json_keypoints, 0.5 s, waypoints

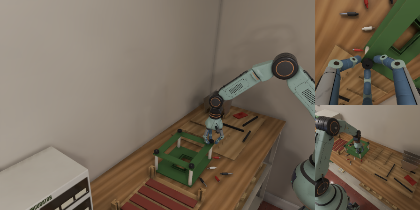R 518 111 952, 0 0 -100, 99 14 0, 34, tips 0 -25 147, 22 13 146, -22 12 147. Base. Camera 65 1248 1739, 53 -73 -44, -80 -60 2
{"arm": {"points": [518.4, 110.9, 1072.1, 491.3, 107.1, 952.2, 545.0, 115.0, 952.1], "thumb": [0.0, -25.3, 146.6], "index": [21.5, 12.7, 146.3], "middle": [-21.8, 12.3, 146.9]}, "base": [0.0, 0.0, 0.000]}

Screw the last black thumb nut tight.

{"arm": {"points": [518.5, 111.2, 1072.1, 509.5, 85.5, 952.1, 526.9, 136.9, 952.1], "thumb": [0.0, -25.3, 146.5], "index": [21.6, 12.9, 146.2], "middle": [-22.3, 12.3, 146.9]}}
